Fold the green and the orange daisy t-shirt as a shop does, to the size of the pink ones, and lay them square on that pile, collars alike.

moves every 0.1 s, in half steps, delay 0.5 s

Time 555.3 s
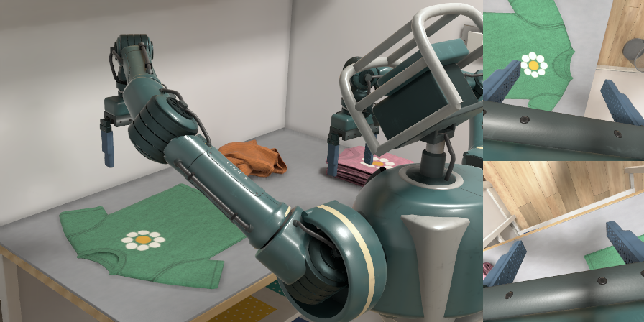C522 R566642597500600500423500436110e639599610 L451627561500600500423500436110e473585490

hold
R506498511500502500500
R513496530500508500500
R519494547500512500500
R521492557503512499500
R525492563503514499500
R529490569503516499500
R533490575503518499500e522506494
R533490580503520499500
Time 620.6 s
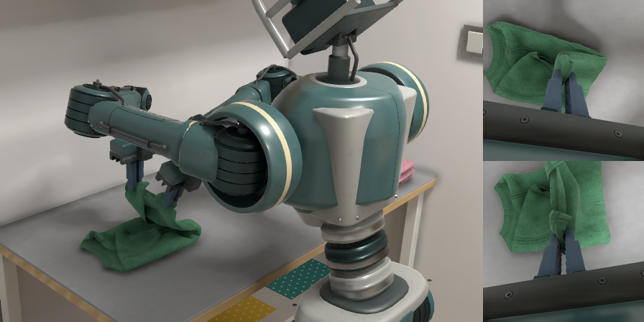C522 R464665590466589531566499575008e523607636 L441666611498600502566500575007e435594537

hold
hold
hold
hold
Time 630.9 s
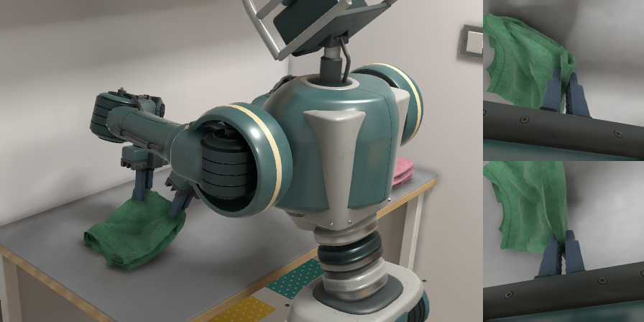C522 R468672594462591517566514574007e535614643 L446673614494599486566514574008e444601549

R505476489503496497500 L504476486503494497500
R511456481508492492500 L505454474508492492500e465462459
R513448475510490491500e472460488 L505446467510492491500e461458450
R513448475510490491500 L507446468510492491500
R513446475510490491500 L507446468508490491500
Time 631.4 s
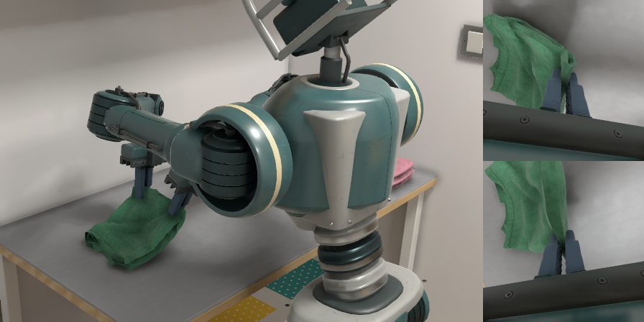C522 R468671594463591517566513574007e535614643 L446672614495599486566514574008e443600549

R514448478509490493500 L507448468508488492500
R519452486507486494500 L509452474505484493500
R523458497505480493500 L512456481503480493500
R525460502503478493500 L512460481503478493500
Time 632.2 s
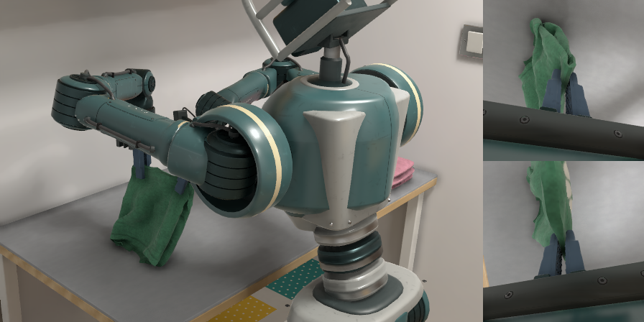C522 R473652586468592523556499583007e527601639 L449653603505600498556499583008e431588532

R522462501505478493500 L514460482505478493500
R519466511508476492500 L511464485508476492500
R516470518509474493500 L508470491508474492500
R514472519509472493500 L508474492510472491500
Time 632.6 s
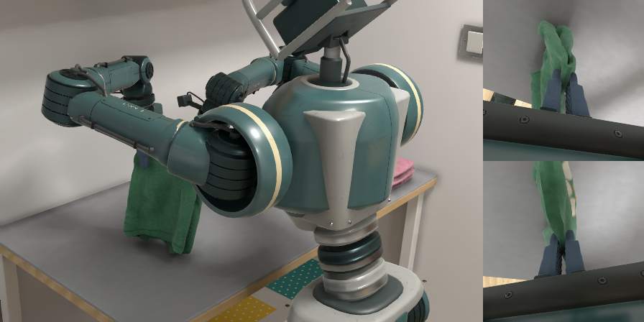C522 R478643586469593520541495591007e531595642 L452644599510600501541495591008e429584526

R514472519512472492500 L510474491512472492500
R513472521512472492500 L510472491511472494500
R511474520511474494500 L510472491511474494500e497484466
R511474520513474495500 L510472491511474494500
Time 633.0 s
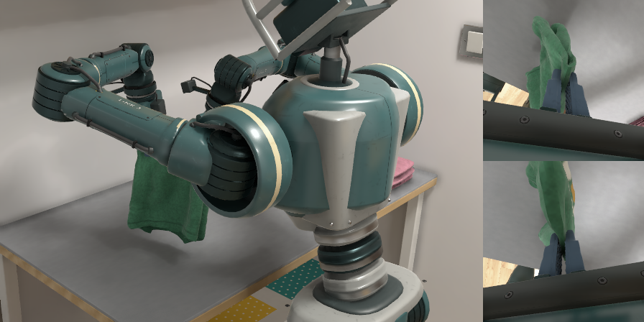C522 R483635587471594518525489596007e534590643 L454636595513599507525489596008e427581519

R509472519513474495500 L511472490511474494500
R509472519512474497500 L513472490513474495500
R506474520512474497500 L512474492512474497500
R504484521514476497500 L509484495512476497500
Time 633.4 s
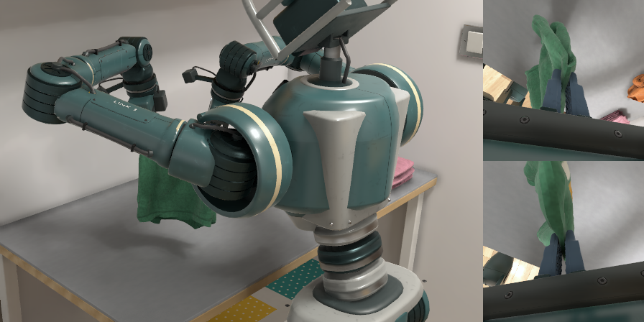C522 R486629591472594520504480598007e538586645 L456630593516597518504481598008e426579512

R498492521515478500500 L503492497514476497500
R496498520515478500500 L503498499513478499500
R496498520513478499500 L503498499513478501500
R496496520513478501500 L504496500514478502500e503488482
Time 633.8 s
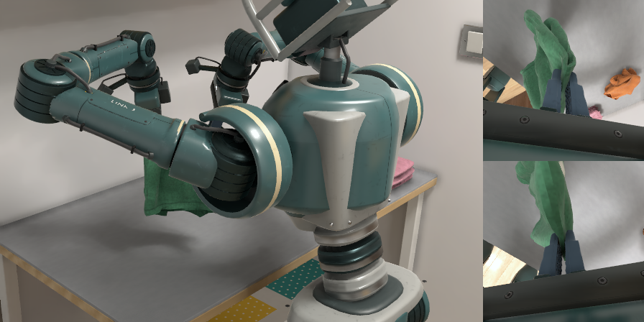C522 R488623596471593523484472595007e542583647 L459624591515594530484472595007e425576504

R495496522514478502500 L505496498514478502500
R494496519514478504500 L503496497514478502500
R492498518514480504500 L503496499514480502500
R494498519514480504500 L506496501514480504500
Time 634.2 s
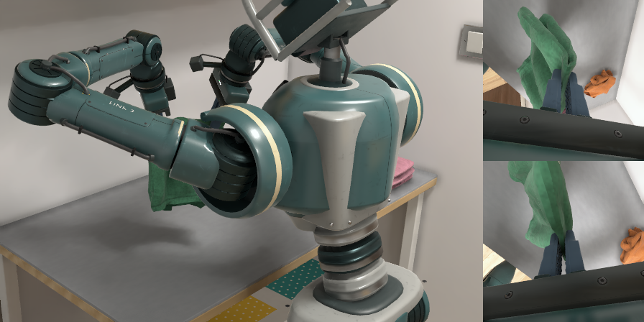C522 R488621600467590527468462587007e546582648 L460622590510590542468463587007e425575499

R494496519514478504500 L507498499511478505500
R494496519513478506500e528502510 L507498499511478505500
R492498518513480506500e525498507 L506496501513478506500
R490496518513480506500 L506496501513480506500
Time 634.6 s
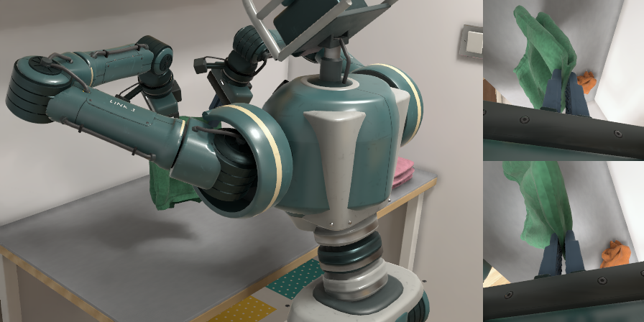C522 R487620604462587530455454576007e549583649 L461621590501585552455454576007e426573495

R493496517512482507500 L506496501513482506500
R495498511507488505500 L504498500507488503500
R498500504
hold
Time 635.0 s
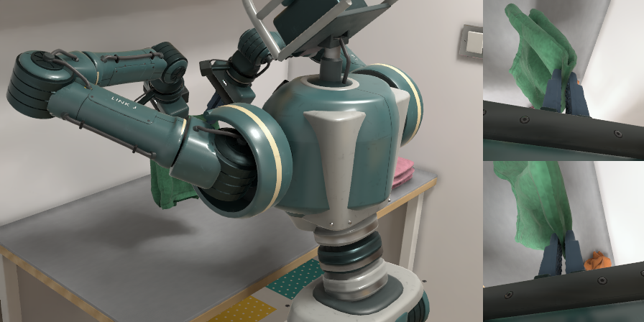C522 R486619609454583532446445564007e554583651 L463620590490580559446446564007e426571496

hold
hold
hold
hold
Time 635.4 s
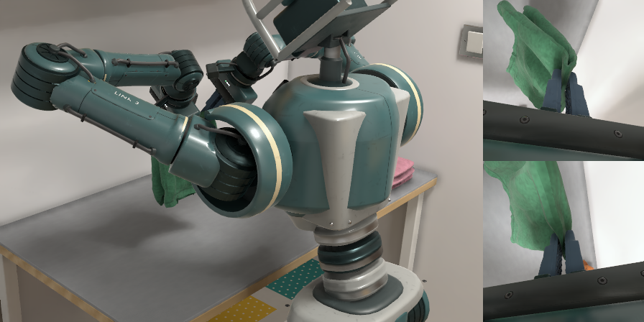C522 R484619612447578533441438553007e559584653 L464620590480574564441439553007e427569499

hold
hold
hold
hold
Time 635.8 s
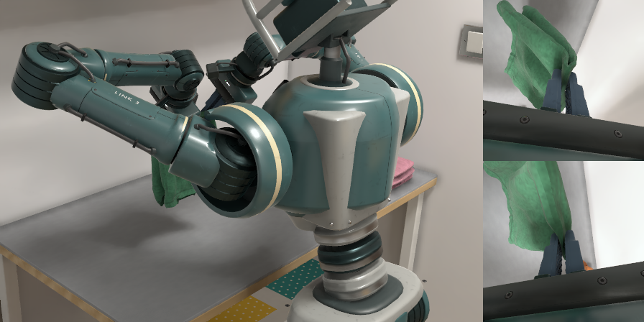C522 R484619612447578532441438552007e559584653 L464620590479574563441439552007e427568499

hold
hold
hold
hold
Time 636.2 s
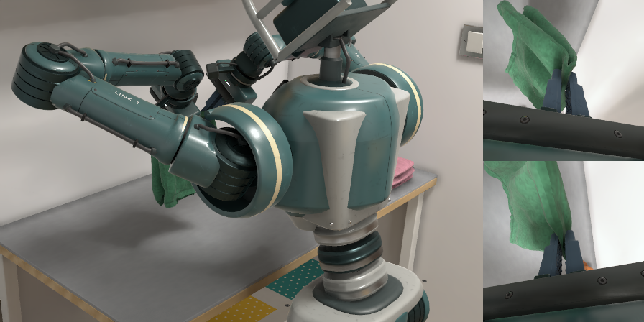C522 R484619612447578532441438552007e559584653 L464620590479575563441439552007e427569499

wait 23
B500499498
B500495494
B500491487
B499486479
B499482471
B499477465
B499474460
B498471456
B498468451
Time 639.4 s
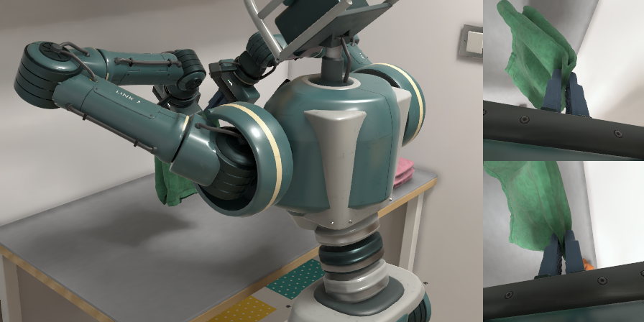C522 R487619614447578533442438553007e563584654 L466620593481574564442439553007e428569502

B498465447
B497464445
B497463444
B497463443
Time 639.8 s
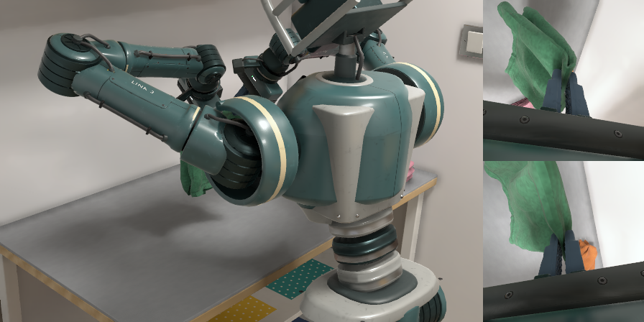C522 R502619626451578538448438559007e582584658 L480620607487575565447439559007e433569521

B497463443
B497464444
B498465446
B498468450
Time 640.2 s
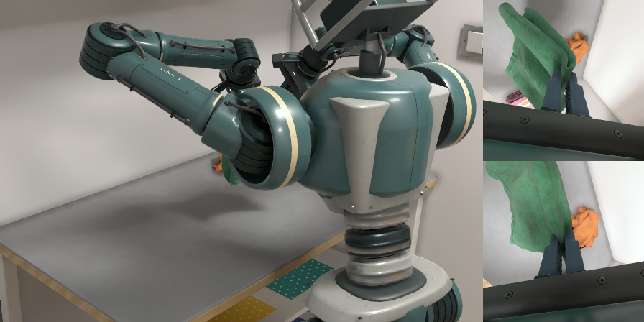C522 R529619642457578545457438566007e613584661 L504620627497575567457439567007e444569548

B498470454
B498473459
B499477464
B499481470
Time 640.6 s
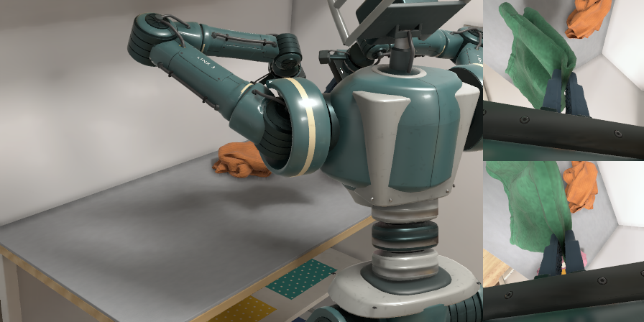C522 R561619653466578552469438572007e647584658 L534620643509575566469439573007e461569576

B500485477
B500489484
B500494491
hold
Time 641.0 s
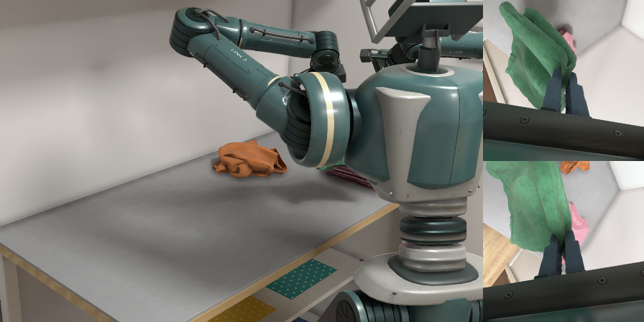C522 R589619659473578556480438576007e674584651 L560620652518575564479439577007e479569597

hold
hold
hold
hold
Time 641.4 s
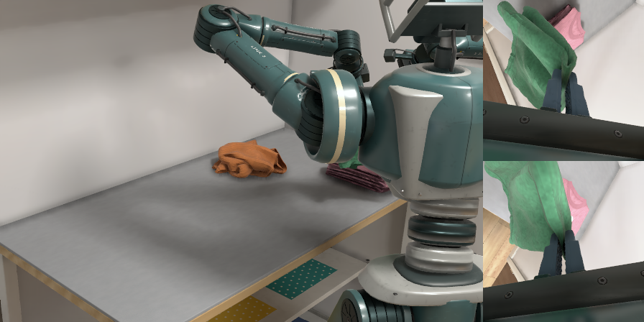C522 R603619660478578558485438577007e688584646 L574620656523574563485439578007e489568606

hold
hold
hold
hold
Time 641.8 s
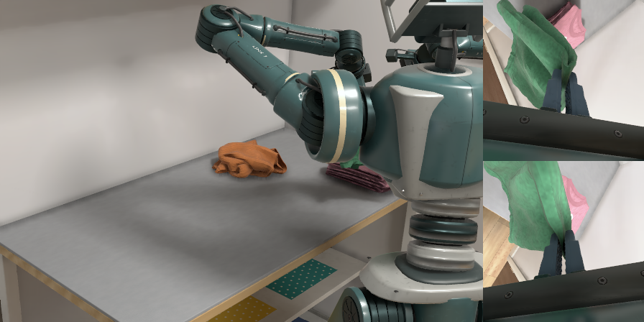C522 R604619660478578558486438577007e689584646 L575620656523574563485439578007e490569607

hold
hold
hold
R491500531506494501500 L492500525506494501500
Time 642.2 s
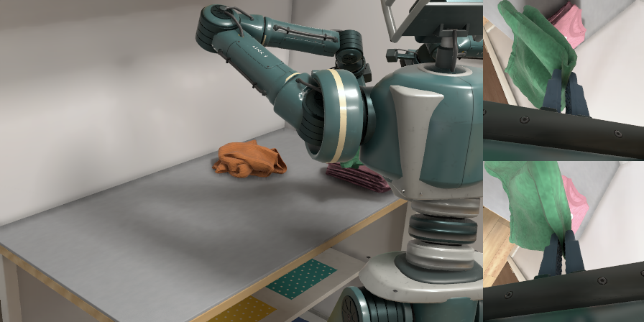C522 R604619660478578558486438577007e689584646 L575620656523574563485439578007e490569607

R479500563511488500500 L482500547512486503500
R476502577513484501500 L479502558512484503500
R476502575514484504500 L479500558514484504500
R476500575514484504500 L480498557514484504500
R475498574514484504500 L480498557514484504500e515500515
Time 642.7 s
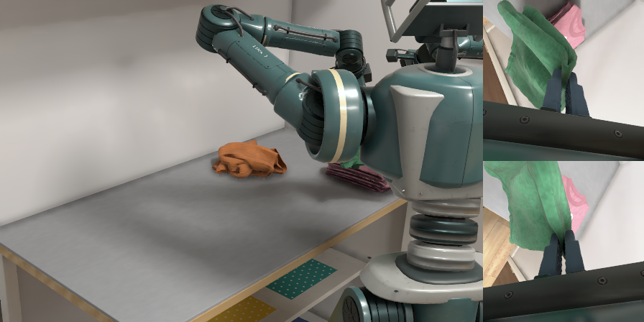C522 R604619661478578559485438577007e689584646 L575620656523574563485438577007e490569607

R475500574513484506500 L480500557514484504500e517500516
R475500574515484506500 L480500557514484504500e518504519
R475500574515484506500 L482500557513484506500e521508522
R475498574513484506500 L482500557513484506500e524504521
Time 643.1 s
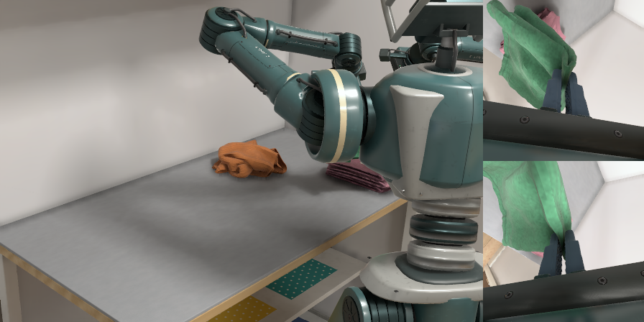C522 R599619677470572562478431569007e690588646 L571620669513568572478431569007e492570610

R477500573513482506500 L484500556513484506500
R480502572515482506500 L490500554513484506500
R484502572514484508500 L494502554513484506500
R484502572514484508500e486514507 L493502556514484508500
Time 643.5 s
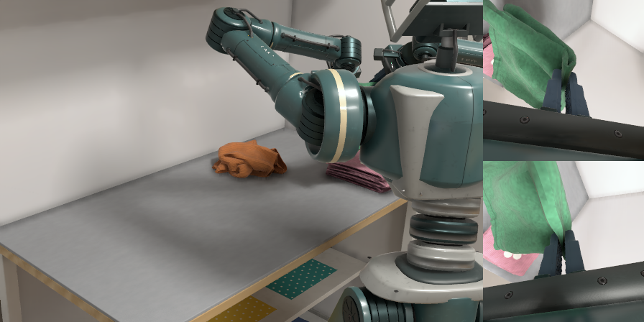C522 R593619693460565565472424559007e689593647 L566620681502561579472425559007e495571614

R482502571514484508500e484508506 L493502556514484508500
R482504571514484508500e479512508 L493502556514482508500
R482502571511484509500 L494504554512484507500
R483502569511484509500 L494502554512484507500
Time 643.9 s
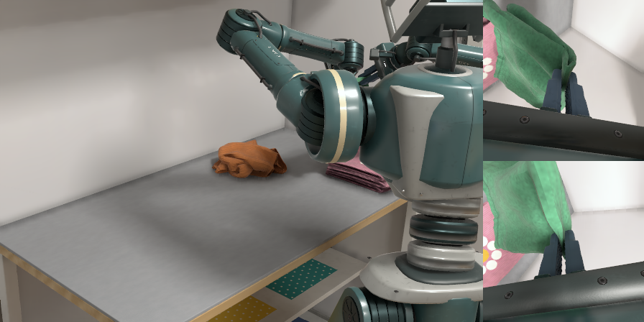C522 R589619709449557564468418548007e687596648 L563620693490554583469419549007e501572619

R488508558510488507500 L495508546508488506500
R492512544508492506500 L498512536507490505500
R492514538507494505500 L497512532507492505500
R492514538505494504500 L497514532505492504500
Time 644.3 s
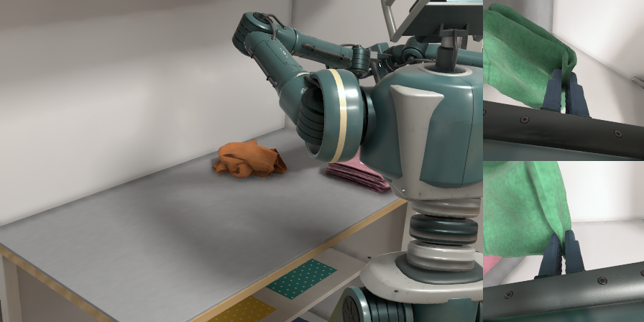C522 R585620724438548562468413536007e683599650 L562621706476545586468413537007e510575625

R494514539506492502500 L497516532505492504500e532512512
R493518536506492502500 L499518528505494504500
R495524522 L499522517
R497532507504500502500 L499530506
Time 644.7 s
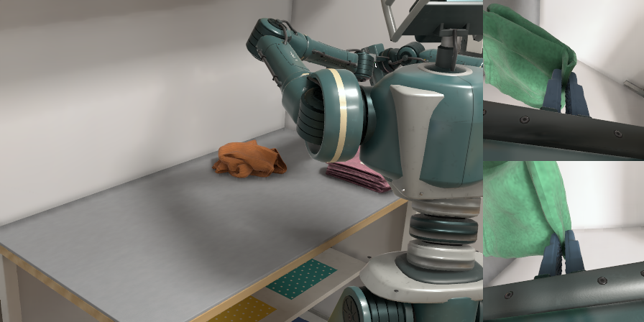C522 R582622736431541559470409529007e676603652 L561623715466539586469409529007e518579630

R499536502 L500534500
R499536502 L500536500
R499536502 L497538501
R499532502 L497534501
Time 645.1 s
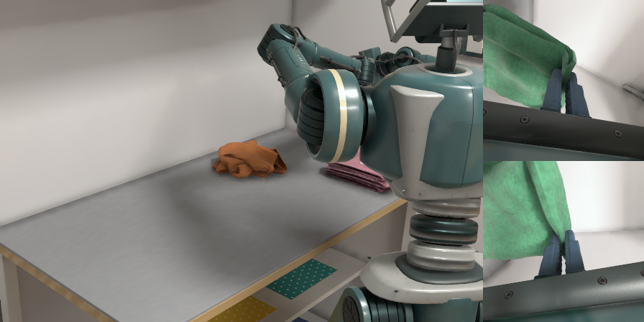C522 R581626743426538556471408525007e668609654 L561627722461535585471408525007e525582633

R500520500500500500500 L500520500
hold
R500500500
hold
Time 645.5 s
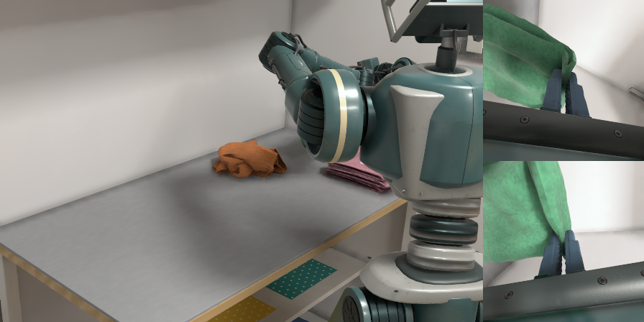C522 R580633744426537556471407524007e666614653 L561634722461535585471408525007e526587634

hold
hold
R502500501
L503498499
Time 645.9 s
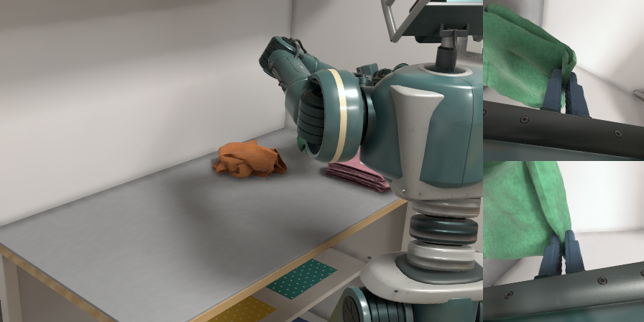C522 R580637744426537556472407524007e666617653 L560638722461535585471408525007e526590634

R504500502
hold
hold
hold
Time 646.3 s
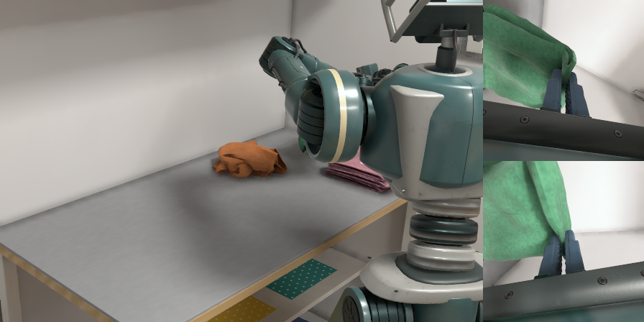C522 R580637744426537556471407524007e666617653 L560638722461535585471408525007e526590634

hold
hold
hold
hold
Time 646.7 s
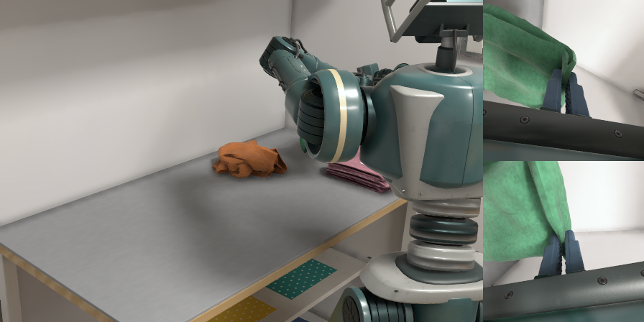C522 R581637744426537556471407524007e666617653 L561638722461535585471408525007e527589635

hold
hold
R508510492 L508512492
R518520484 L516522483
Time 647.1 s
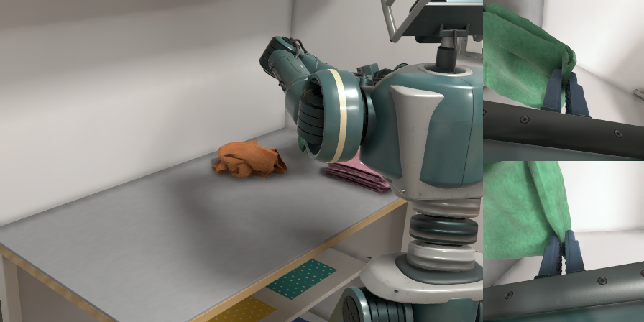C522 R581637744426537556471407524007e666617653 L561638722461535585471408525007e527589635

R525520478499500497500 L525520478
R526512476 L528510475500498500500e514500502
R526506474499500497500 L529506473499498497500e514496502
R529506473 L527506473497500497500e514494502
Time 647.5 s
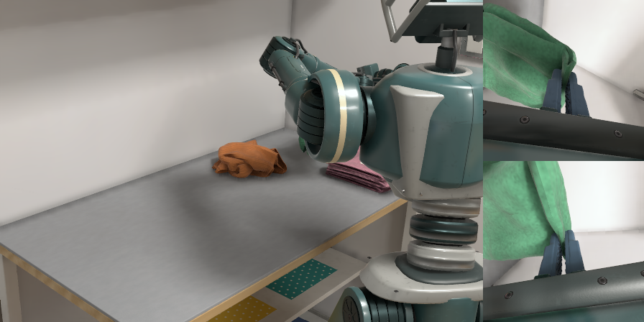C522 R581637744426537556472407524007e666617653 L561638722461535585471408525007e527589635

R528506475499500497500 L529508473e513498501
R528508475497500497500 L526506474499500497500
R528506475 L528506475
R528508475498498499500 L529510473499500497500
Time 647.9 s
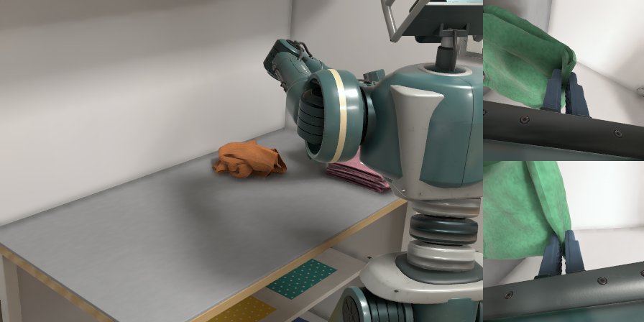C522 R586641739427539556470408525007e673618651 L566642717461536585470408525007e529591635

R526518474497498497500 L528518475497500497500
R526526476497500497500 L526524476497498497500
R525528478497500497500 L526528476497500497500
R525528478497500497500 L526530476497500497500
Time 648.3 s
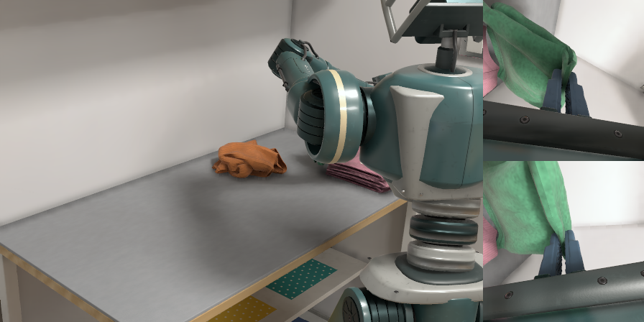C522 R592642734428541556468409526007e682616649 L572643712462538584468409527007e532591636

R526530476497500497500 L523530477497500497500
R526532476497500497500 L526530476497500497500
R525530478497500497500 L526528476497500497500
R525528478497500497500e521496487 L526530476497500497500e522512501
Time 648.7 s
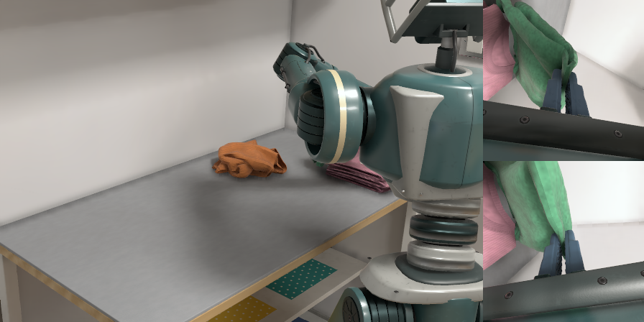C522 R598647728428544554467410528007e689616645 L578647706462541583466410529007e535593636

R526528476497500497500 L526530476497500497500
R526528476497500497500 L526528476497500497500
R527532477497500497500 L526530476497500497500
R525530478497500497500 L526528476497500497500
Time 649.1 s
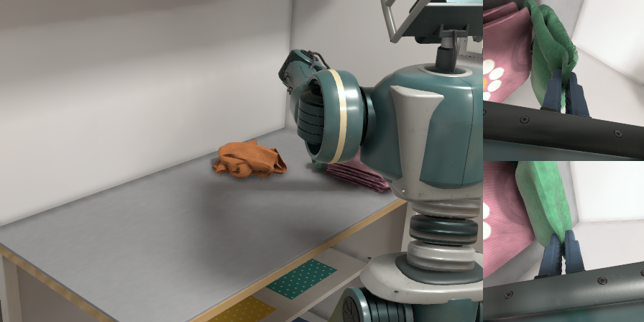C522 R604653723429547553464412530007e695618642 L584654701464544582464412531007e538597637

R525530478498500495500 L526530476497500497500
R525528478498500495500 L526528476497500497500
R525524478495500496500 L523524477496500494500
R524518480495500496500 L523518477496500494500
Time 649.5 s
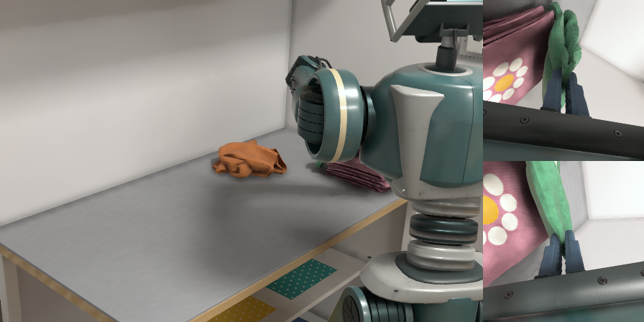C522 R609659718431550552462413532007e700617639 L589660696465546581462414533007e543601637

R522518479495500496500 L522516479495500496500
R522518479495500496500 L524516480495500496500
R524518480496500494500 L524516480496500494500
R522516479496500494500 L523516477496500494500
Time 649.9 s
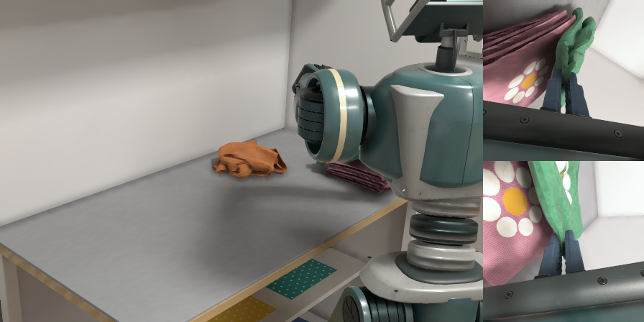C522 R614666713432553551460415534007e704618635 L595667691466549580460415535007e547605637

R521512481 L522514479
R521508481497498497500 L521510481497500497500e520502498
R523508482495498496500 L521506481495500496500e516500498
R519506482497500497500 L520504480495500496500
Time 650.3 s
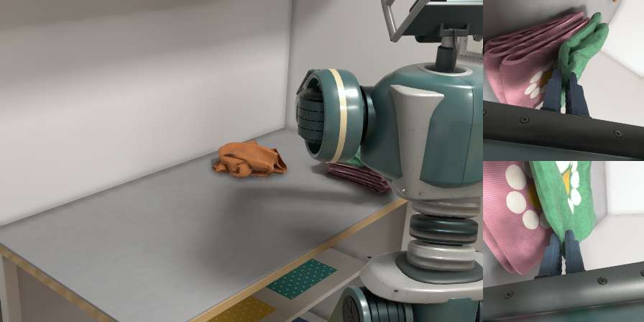C522 R619669708434557549457418537007e708618632 L600670687468553578457418538007e550608636

R511504490 L513504486
hold
hold
hold
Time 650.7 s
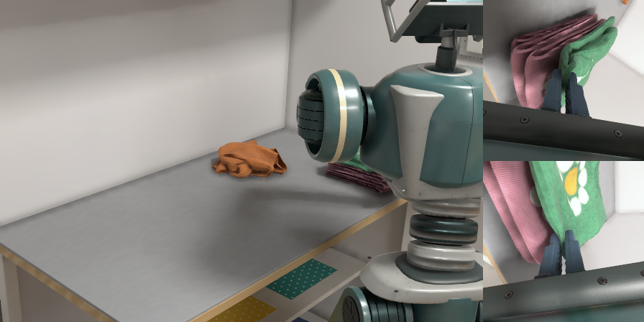C522 R624672704435560547455420539007e711617629 L604673683469556577454420540007e553611635

hold
hold
hold
hold
hold
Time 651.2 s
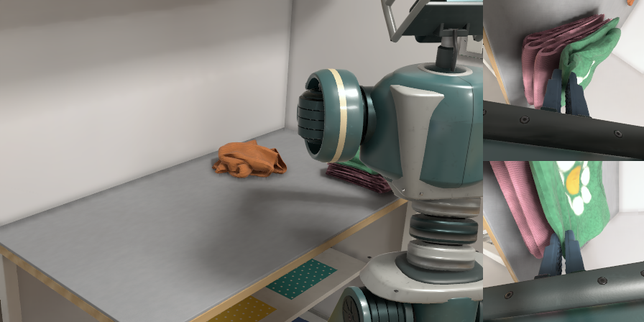C522 R626673702436561547454421540007e713617627 L606673680470557576454422541007e555611635

L500500500
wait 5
R503504499503500503500 L503504499504500502500
R504508500506500507500 L504508500508500506500
R508512501508500508500 L506510501509500508500
R506510502508500508500 L506508502509500508500e520518494
R506510501508500508500 L504508500507500509500e512526492
R506508502508500508500 L504508500508500508500e512526492
R504506502507500505500 L504504500
